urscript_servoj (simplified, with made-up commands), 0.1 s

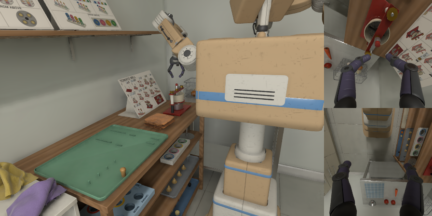R joints 141 -10 -100 90 -68 49 106, 283 15 329, 0 0 -100, 0 100 0, 126, tips 0 -74 146, 0 74 147. L joints -30 136 13 89 -53 22 63, 444 544 262, 26 17 -95, -52 85 1, 36, tips 0 27 146, 0 -26 146. Torso joints 543. Base. Camera -855 -42 518, 83 46 -33, 47 -88 -5
right: servoj([2.4586, -0.1821, -1.7427, 1.5702, -1.1854, 0.8548, 1.8499])
right: rq_move(0)
right: set_thumb([0.000, -0.074, 0.146])
right: set_index([0.000, 0.074, 0.147])
left: servoj([-0.5247, 2.3710, 0.2235, 1.5554, -0.9238, 0.3900, 1.1044])
left: rq_move(183)
left: set_thumb([0.000, 0.027, 0.146])
left: set_index([0.000, -0.026, 0.146])
set_torso([0.543])
set_base([0.000, 0.000, 0.0000])

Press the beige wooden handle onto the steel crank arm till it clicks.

right: servoj([2.4599, -0.1758, -1.7338, 1.5831, -1.1868, 0.8503, 1.8593])
left: servoj([-0.5129, 2.3677, 0.2220, 1.5689, -0.9284, 0.3842, 1.1076])
left: set_thumb([0.000, 0.026, 0.146])
set_base([-0.009, -0.003, 0.0000])
